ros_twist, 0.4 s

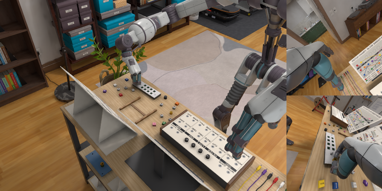R 635 -359 23, 0 0 -100, 16 99 0, 3, tips 24 41 133, 27 74 135, 9 55 83. L 771 487 483, 0 0 -100, -100 0 0, 119, tips 22 14 152, 30 -130 154, 6 -130 154. Base. Camera 1186 668 936, -38 -65 -66, -86 52 -1

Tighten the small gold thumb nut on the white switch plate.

right_twist: {linear: {x: -0.001, y: -0.003, z: -0.001}, angular: {x: 0.00, y: 0.00, z: -0.17}}
right_gripper: {position: 0.000}
right_thumb: {thumb_x: -0.001, thumb_y: 0.006, thumb_z: -0.003}
right_index: {index_x: -0.001, index_y: -0.005, index_z: -0.003}
right_middle: {middle_x: 0.000, middle_y: -0.002, middle_z: -0.002}
left_twist: {linear: {x: 0.000, y: 0.000, z: 0.000}, angular: {x: 0.00, y: 0.00, z: 0.00}}
left_gripper: {position: 0.119}
left_thumb: {thumb_x: 0.000, thumb_y: 0.000, thumb_z: 0.000}
left_index: {index_x: 0.000, index_y: 0.000, index_z: 0.000}
left_middle: {middle_x: 0.000, middle_y: 0.000, middle_z: 0.000}
cmd_vel: {linear: {x: 0.000, y: 0.000}, angular: {z: 0.000}}
